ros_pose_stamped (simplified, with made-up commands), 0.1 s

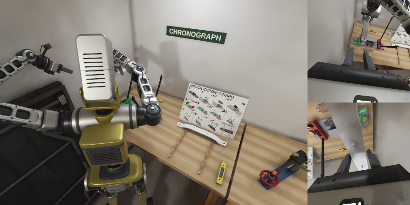R 581 -24 344, 26 -22 -94, 64 77 0, 48. L 343 231 492, 59 -49 -64, -65 -76 -2, 28. Base. Camera -526 -168 886, 79 -8 -61, -11 -99 -1
right_pose: {position: {x: 0.5807, y: -0.0240, z: 0.3443}, orientation: {x: 0.337, y: 0.925, z: -0.062, w: 0.164}}
right_gripper: {position: 0.0482}
left_pose: {position: {x: 0.3431, y: 0.2305, z: 0.4923}, orientation: {x: 0.848, y: -0.320, z: 0.399, w: 0.137}}
left_gripper: {position: 0.0284}
base: {forward: 0.0000, left: 0.0000, turn_left: 0.000}

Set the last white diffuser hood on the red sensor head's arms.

right_pose: {position: {x: 0.5803, y: -0.0237, z: 0.3519}, orientation: {x: 0.337, y: 0.925, z: -0.061, w: 0.163}}
right_gripper: {position: 0.0542}
